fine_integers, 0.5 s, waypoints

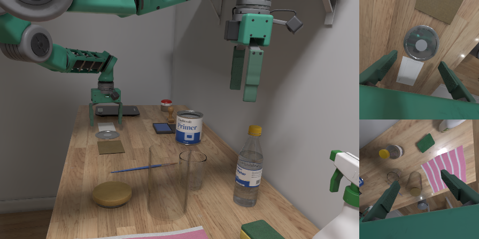R 550 14 331, 0 0 -100, 0 -100 0, 104. L 162 616 51, 0 0 -100, -93 -37 0, 104. Base. Camera 392 -558 435, 6 95 -29, 100 -5 6
55031,1384,33111,31415,2,2,10400,16224,61614,5093,26025,-17566,-12,10400,0,0,0

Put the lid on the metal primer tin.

55028,1389,33113,31416,3,1,10400,16395,61557,1178,26040,-17566,-30,10400,9,-26,2
